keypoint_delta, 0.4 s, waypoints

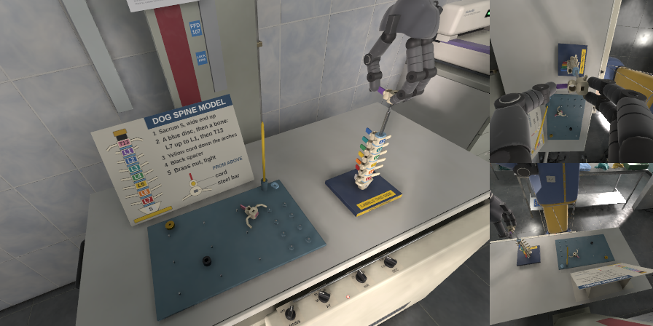R 311 277 534, -1 100 -6, 38 -5 -92, 53, tips 0 -38 176, 15 38 178, -15 37 178. Base. Camera 616, -6 67 74, 100 9 0

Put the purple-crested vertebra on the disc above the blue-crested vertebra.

R500515501506500487493502513t500508499i500494499m500494499 B500500500
